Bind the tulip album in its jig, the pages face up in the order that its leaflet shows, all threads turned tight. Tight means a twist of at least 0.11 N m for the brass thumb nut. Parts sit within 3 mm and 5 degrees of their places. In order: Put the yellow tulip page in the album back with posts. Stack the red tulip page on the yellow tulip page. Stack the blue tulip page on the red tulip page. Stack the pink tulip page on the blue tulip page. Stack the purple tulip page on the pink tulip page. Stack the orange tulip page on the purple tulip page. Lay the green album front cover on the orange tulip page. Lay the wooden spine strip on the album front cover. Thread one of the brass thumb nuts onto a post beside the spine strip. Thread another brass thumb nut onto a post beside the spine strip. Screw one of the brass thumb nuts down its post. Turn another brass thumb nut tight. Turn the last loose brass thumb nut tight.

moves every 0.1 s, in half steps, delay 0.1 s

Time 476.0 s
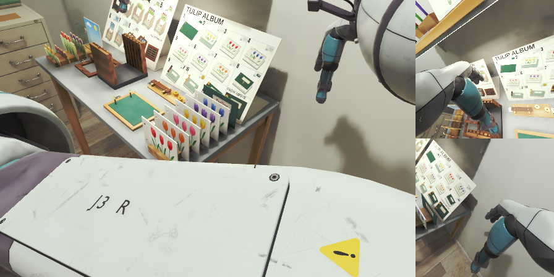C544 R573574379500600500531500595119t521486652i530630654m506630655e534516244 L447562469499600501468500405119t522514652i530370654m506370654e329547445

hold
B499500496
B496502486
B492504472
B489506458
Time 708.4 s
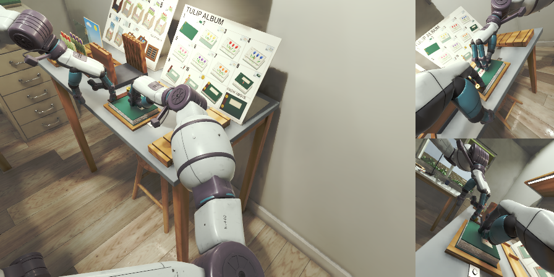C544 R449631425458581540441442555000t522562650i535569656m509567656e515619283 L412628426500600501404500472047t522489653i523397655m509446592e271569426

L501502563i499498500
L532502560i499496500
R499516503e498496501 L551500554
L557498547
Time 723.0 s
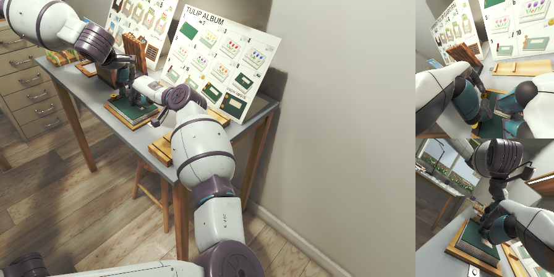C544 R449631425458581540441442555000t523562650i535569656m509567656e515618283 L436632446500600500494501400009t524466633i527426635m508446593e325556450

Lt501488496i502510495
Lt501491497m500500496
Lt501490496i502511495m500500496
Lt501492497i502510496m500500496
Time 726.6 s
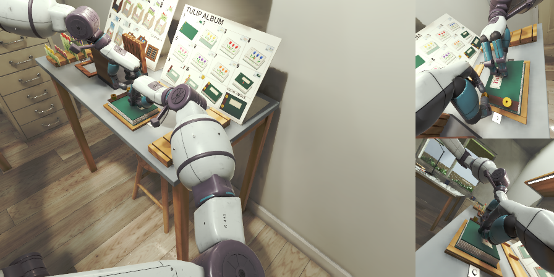C544 R449631425458581540441442555000t523562650i535569656m509567656e515618283 L438631446500600501401500510005t526461633i527427636m509444578e301561443

L501504502500522500500
hold
hold
Lt499493497i502509495
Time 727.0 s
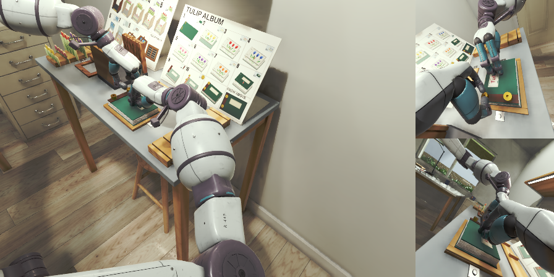C544 R449631425458581540441442555000t523562650i535569656m509567656e515618283 L438631446500600501403500523005t526461633i527427635m509444578e302561444

Lt500498499i501503498
Lt500501500i500499500
hold
Lt500502500
Li500499500
Lt500504500i499497500
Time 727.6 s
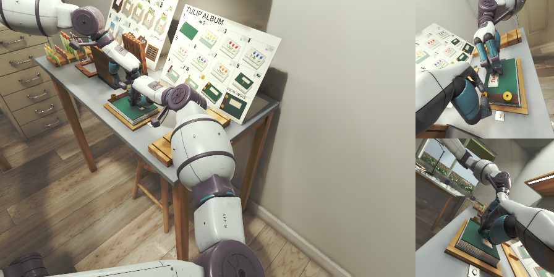C544 R449631425458581540441442555000t523562650i535569656m509567656e515618283 L438632446500600500403500523007t526462632i527426635m509444578e302561444

Lt500506501i499490500m500501504
Lt499505501i499489500m500500507
Li499494500m500500507
Lt499500500m500500508
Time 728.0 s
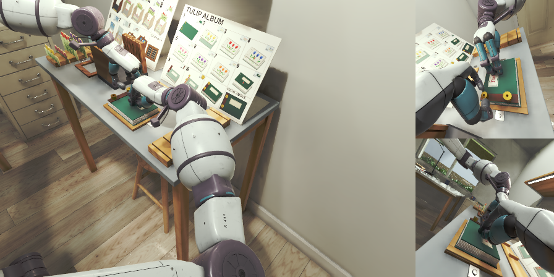C544 R449631425458581540441442555000t523562650i535569656m509567656e515618283 L438632446500600501403500523017t525468633i526415635m509445585e302561444

Lt499499500i500501500m500500507
Li500501500m500501506
hold
hold
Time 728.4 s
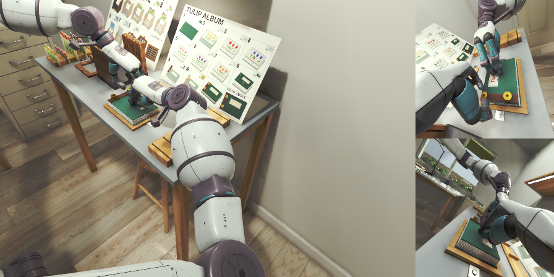C544 R449631425458581540441442555000t523562650i535569656m509567656e515618283 L438632446500600501403500523015t524467633i525417635m509446592e302561444

L501482502
L501466502500494500500
L500474500500482500500
Re500504500 L498492501498472501500e487492495
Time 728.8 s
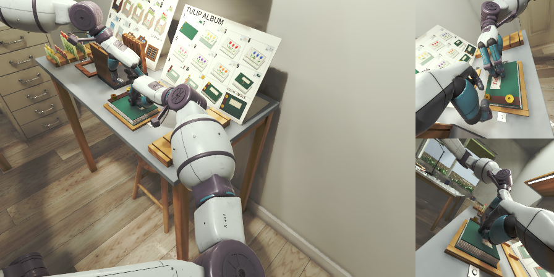C544 R449631425458581540441442555000t523562650i535569656m509567656e515618283 L438627446500600501401500517015t524467633i525417635m509446592e301560443

L498500501500466500500
L501500502500464500500
L500502500500464500500
L500502500500464500500
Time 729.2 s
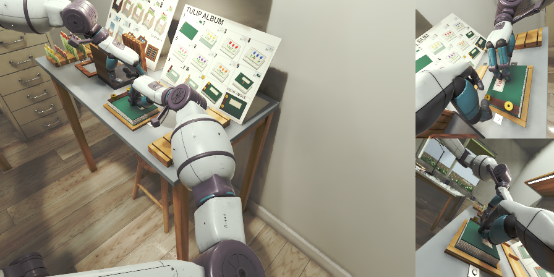C544 R449631425458581540441442555000t523562650i535569656m509567656e515618283 L437627446500600500400500490015t524467633i525417635m509446592e298560442

L500502500500462500500
L501502502500462500500
L501502502502464499500
L498502501502464499500e507494501
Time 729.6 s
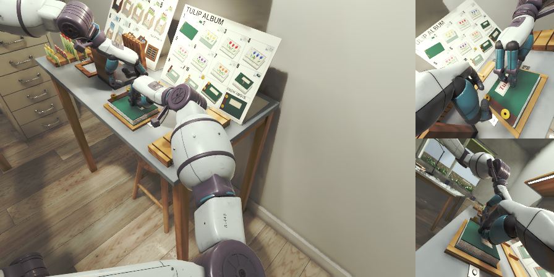C544 R449631425458581540441442555000t523562650i535569656m509567656e515618283 L437627446500600500407500463015t524467633i525417635m509446592e298560442

L498502501500464500500
R498516501 L500502500500462500500
L502504499501462502500
L501502502501464502500
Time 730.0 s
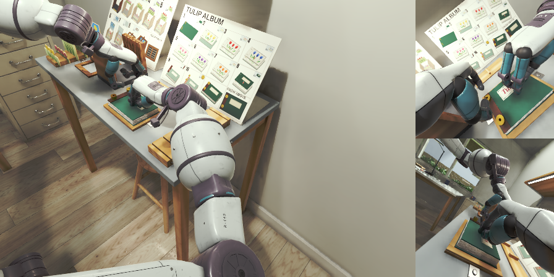C544 R449631425458581540441442555000t523562650i535569656m509567656e515618283 L437627446501600500422500438015t524467633i525417635m509446592e301559443

L501502502501464502500e527488508
L500502500501462502500
L500502500501462502500
R499514503 L501504502501464502500
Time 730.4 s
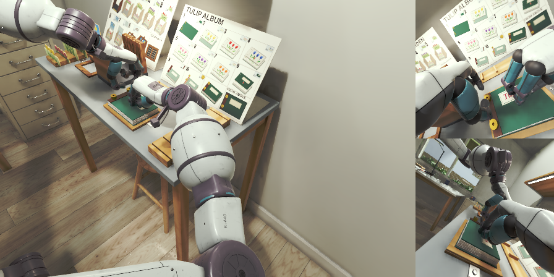C544 R449631425458581540441442555000t523562650i535569656m509567656e515618283 L436627446501600500442501418015t524467633i526417635m509446592e307557445

L500504500499464503500
R498514501 L500502500499462503500e544484512
L501502502501462502500
L501502502501464502500
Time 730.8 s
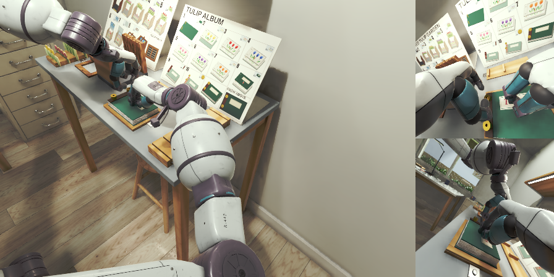C544 R449631425458581540441442555000t523562650i535569656m509567656e515617283 L436627446501600500467500406015t524467633i526417635m509446592e316555447

L500504500499464503500
L500504500501466502500
L500512500501476502500e535490505
L501520502499484503500e524494505
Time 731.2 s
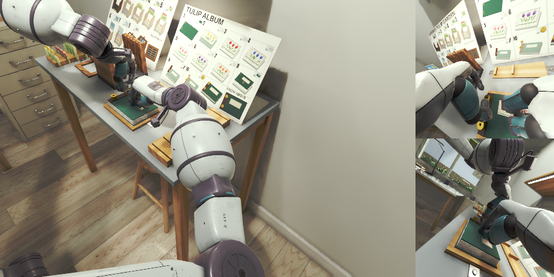C544 R449631425458581540441442555000t523562650i535569656m509567656e515618283 L436628446501600501490501400015t524467633i525417635m509446592e323554449

L501522502
L500524500
L500518500
hold
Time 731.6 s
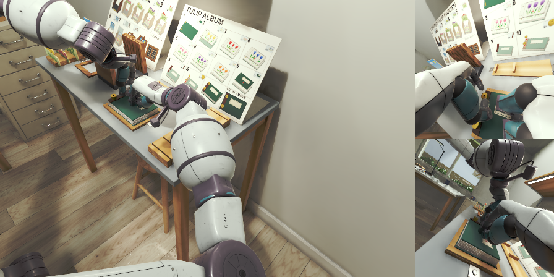C544 R449631425458581540441442555000t523562650i535569656m509567656e515618283 L436632446500600500494500400015t524467633i525417635m509446592e326555450

hold
Lt500499500i500502500
Lt500496500i501505500
Li501505500
Lt500496500i501505500
Li501505500
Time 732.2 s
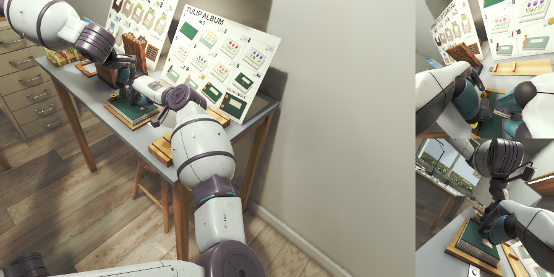C544 R449631425458581540441442555000t523562650i535569656m509567656e515618283 L436632446500600500494500400010t524464633i526421635m509446592e326555450

Li500505500
Lt500503500i500505500
Li500502500
Lt500497498i501504498m500500499
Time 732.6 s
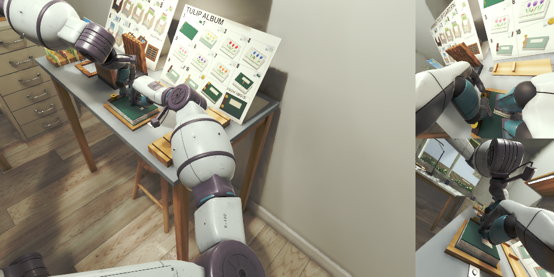C544 R449631425458581540441442555000t523562650i535569656m509567656e515618283 L436632446500600500494500400008t524465633i527426636m509446592e326555450

Lt500492497i501506496m500500496
Lt501490496i502508495
Lt501492497m500500496
Lt501495499i501506498m500500496
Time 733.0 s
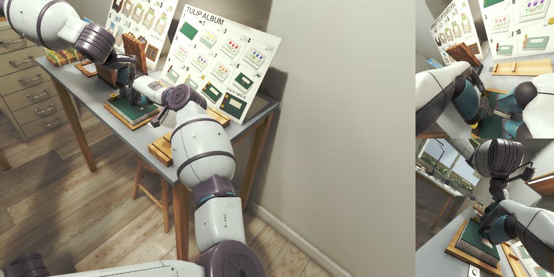C544 R449631425458581540441442555000t523562650i535569656m509567656e515618283 L436632446500600500494500400005t525462632i527427635m509446588e325555450

Li500505498m500500496
Lt500496499m500500496
L501502502m500500496
hold
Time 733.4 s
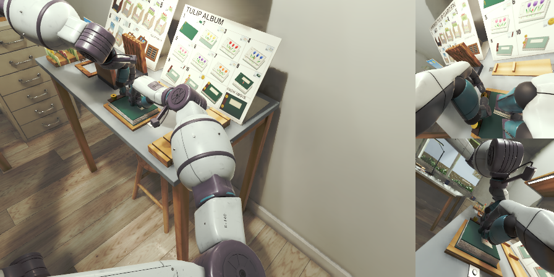C544 R449631425458581540441442555000t523562650i535569656m509567656e515618283 L436632446500600500493500400005t524462632i527427635m509446583e326555450

L501502502500502500500m500500496
L501502502500516500500
L501502502500530500500
L501502502500538500500t500495498i501506497m500498499
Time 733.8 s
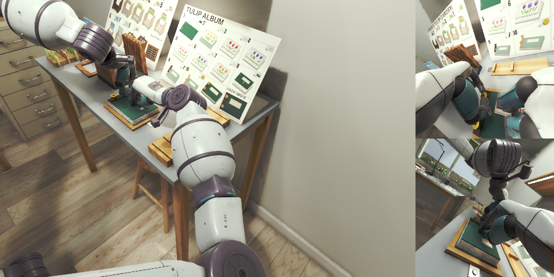C544 R449631425458581540441442555000t523562650i535569656m509567656e515618283 L436632446499600500482500402005t525461632i527427635m509446579e322556449

L502502504499540498500t500494498i501507496e456504488
L503502503499538498500t500493498i502508496
L503502501499538498500t500492497i502509495
R498516501 L501502502499540498500t500490496i502510495
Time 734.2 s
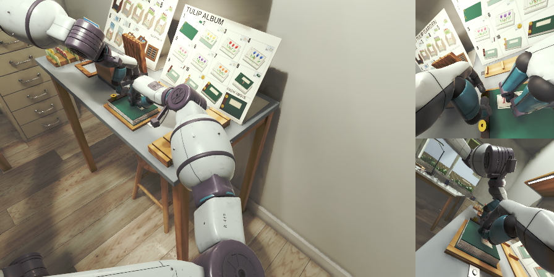C544 R449631425458581540441442555000t523562650i535569656m509567656e515618283 L436632446499600500455500411005t525461633i527427635m509444579e313557447

L501502502499540498500t500489496i502511495
L501502502499538498500
R499514503 L502502504499538498500
L503504503499540498500i502511494
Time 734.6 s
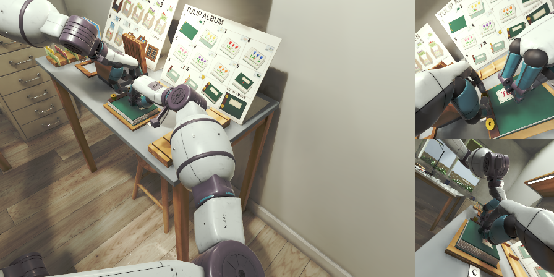C544 R449631425458581540441442555000t523562650i535569656m509567656e515618283 L437631446500600500431500428005t526461633i527427635m509444579e305559445

L503504501500540500500
Re500502500 L501504502500538500500e477500492
L503504503499538498500
L503502501499540498500
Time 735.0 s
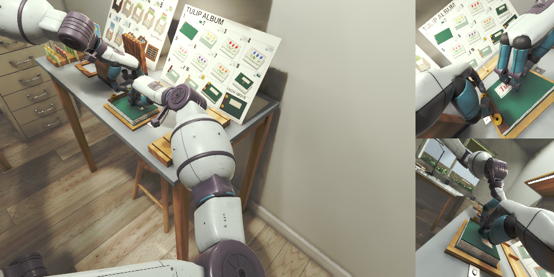C544 R449631425458581540441442555000t523562650i535569656m509567656e515618283 L437632446499600501413500451005t526461633i528428635m509444579e301560443

L501502502499540498500
L503504503497538499500
L503504501498538501500
L503502501500538500500
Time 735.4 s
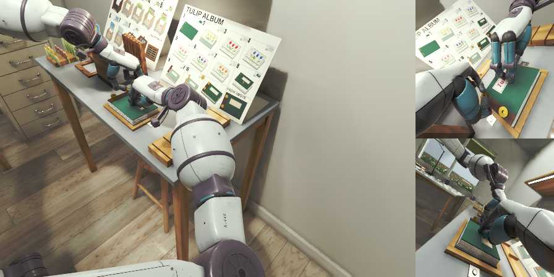C544 R449631425458581540441442555000t523562650i535569656m509567656e515617283 L437632446500600501402500478005t526461633i528427635m509444579e299560442

L503502501499536498500e503496503
L501502502499524498500
hold
hold
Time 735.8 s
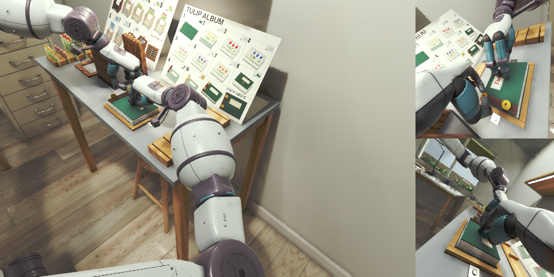C544 R449631425458581540441442556000t523562650i535569656m509567656e515617283 L438631446501600501400501496005t526461633i528427635m509444579e299560442

hold
hold
L501504502498516501500
L501504502501532502500
L503504501500536500500
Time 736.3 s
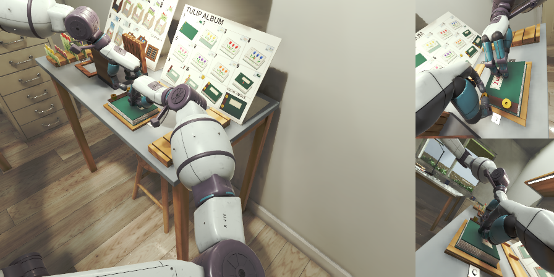C544 R449631425458581540441442556000t523562650i535569656m509567656e515617283 L438631446500600501400500507005t527461633i528427635m509444579e300560443

L501504502500534500500
L501504502498522501500
hold
Lt497489495
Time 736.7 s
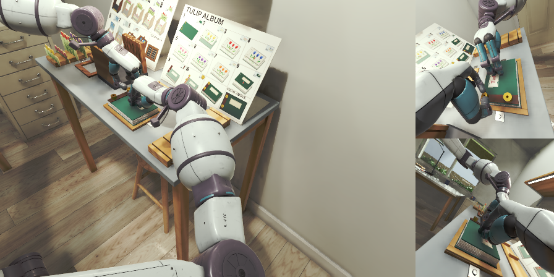C544 R449631425458581540441442556000t523562650i535569656m509567656e515617283 L438631446500600500403500523005t527461633i528427636m509444579e302560444

L501504502500502500500
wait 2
Lt498492496i501509496
Lt499497499i500503499
Lt500501500i500499500
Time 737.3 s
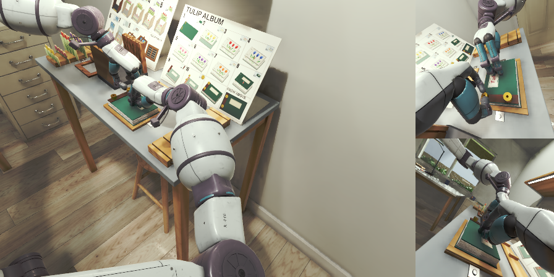C544 R449631425458581540441442556000t523562650i535569656m509567656e515617283 L438631446500600500403500523005t527461633i527427636m509444579e302560444

hold
Lt500501500i500498500
Lt500502500
Lt500504500i500496500
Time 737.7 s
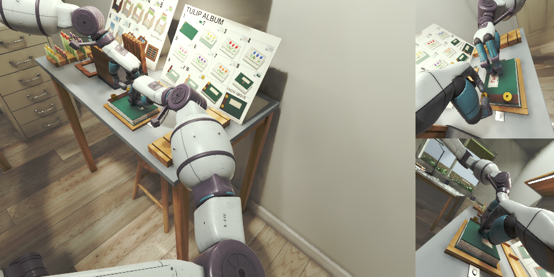C544 R449631425458581540441442556000t523562650i535569656m509567656e515617283 L438632446500600500403500524007t527462633i527426636m509444579e303560444

Lt499508501i499492500m500501504
Lt498506500i499492500m500500507
Lt498502500m500500507
Lt498498500i499498500m500500507
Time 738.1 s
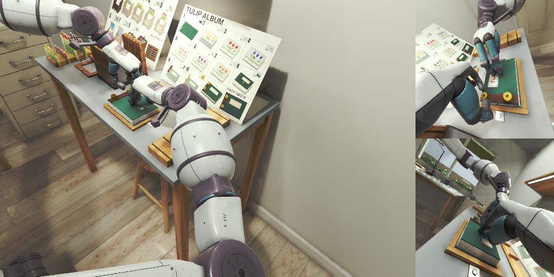C544 R449631425458581540441442556000t523562650i535569656m509567656e515617283 L438632446500600500403500524018t525469634i526417636m509444585e303560444

Lt499498500m500501506
Lm500501506
hold
hold
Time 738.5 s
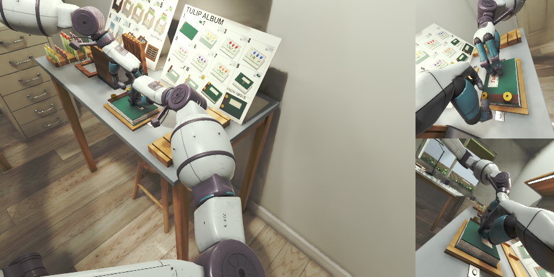C544 R449631425458581540441442556000t523562650i535569656m509567656e515617283 L438632446500600500403500524016t524467634i526417636m509446592e303560444

L501482502500498500500
Re500504500 L498466501500494500500e492488497
L497474497500482500500e483488492
L494490496500472500500
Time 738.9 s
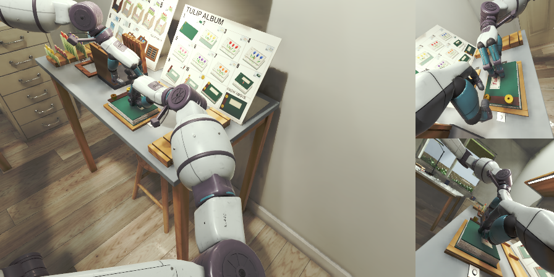C544 R449631425458581540441442555000t523562650i535569656m509567656e515618283 L437627446500600501401500517016t524467634i526417636m509446593e301558443

L491500493500466500500
L491502493500464500500
L492502492500462500500
L492502492500462500500
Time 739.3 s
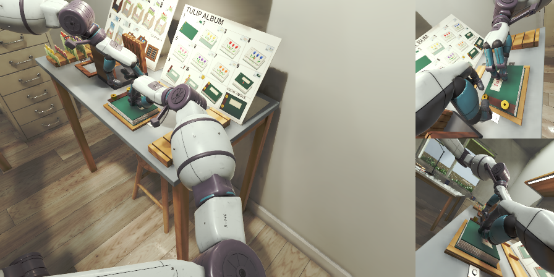C544 R449631425458581540441442555000t523562650i535569656m509567656e515618283 L435627444500600500400500490016t524467634i526417636m509446593e296560441

L491502493500464500500
R498516501 L491502493500464500500
L492500492500464500500
L492502492500462500500
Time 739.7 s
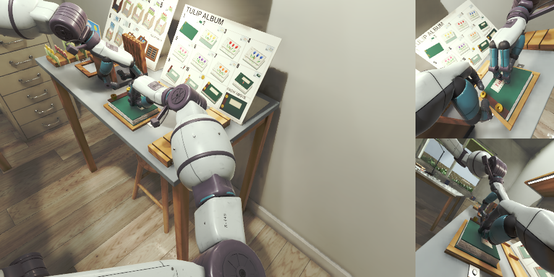C544 R449631425458581540441442555000t523562650i535569656m509567656e515618283 L433627442500600500407500463016t524467634i526417636m509446593e294561440

L491502493500462500500e504494500
L491502493501464502500e512492503
L492502491501464502500e516492506
L492504492501462502500e519494509
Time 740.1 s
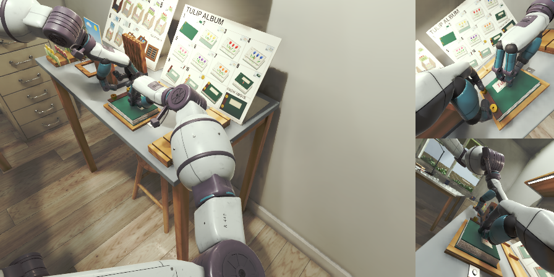C544 R449631425458581540441442555000t523562650i535569656m509567656e515618283 L431627440500600500421500438016t524467634i526417636m509446593e296560441

L492502492500462500500e521490508
R498514501 L492502492498464501500
L491502493499464503500
L492504492501464502500
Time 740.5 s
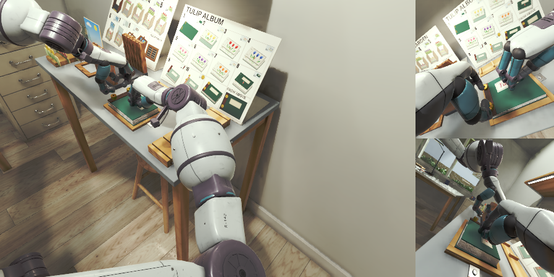C544 R449631425458581540441442555000t523562650i535569656m509567656e515618283 L429627439501600500442500419016t524467634i526417636m509446593e300558443

L492504492501462502500
L492502492499462503500
L492502492499464503500
L492502491500464504500e543484514
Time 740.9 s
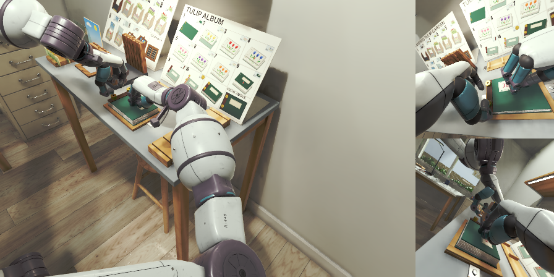C544 R449631425458581540441442555000t523562650i535569656m509567656e515618283 L427627437501600500467500406016t524467634i526417636m509446593e308556445

L492504491500464504500e545480513
L492504492501466502500
L494512496501474502500
L497518497499484503500
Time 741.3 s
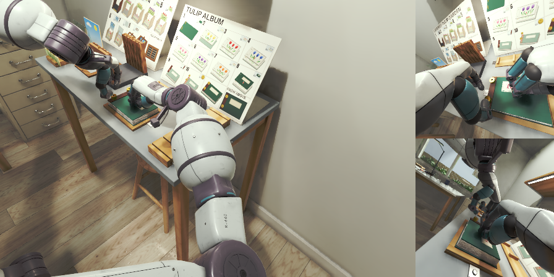C544 R449631425458581540441442555000t523562650i535569656m509567656e515618283 L425627435501600501491501400016t524467634i526417636m509446593e315554447

L499524498
L500524500499498503500
L501516502
hold
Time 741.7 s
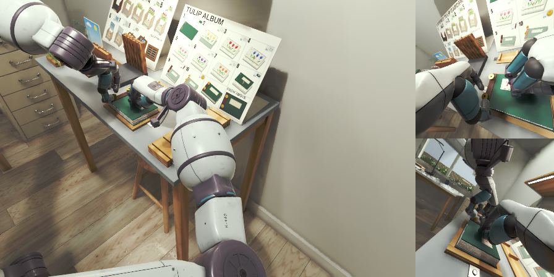C544 R449631425458581540441442555000t523562650i535569656m509567656e515618283 L425632435500600500494500400016t524467634i526417636m509446593e318555448

hold
L500502500t500498500i500502500
Lt500495500i501505500
Li501505500
Li501505500
Lt500503500i501505500
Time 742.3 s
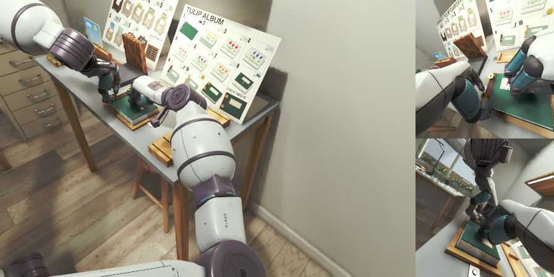C544 R449631425458581540441442555000t523562650i535569656m509567656e515618283 L425632435500600500494500400010t524464634i526422636m509446593e318555448

Lt500503499i500505500
Li500505500
R498516501 Li500505500
Li500501500
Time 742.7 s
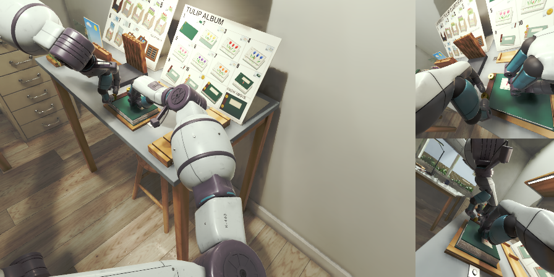C544 R449631425458581540441442555000t523562650i535569656m509567656e515618283 L425632435500600500494500400010t524466633i527428636m509446593e318555448

Lt500497499i501502498m500500499
Lt500493498i501506496m500500496
Lt501489496i502510494
Lt501490497i502510495m500500496
Lt501489497i502512495m500500496
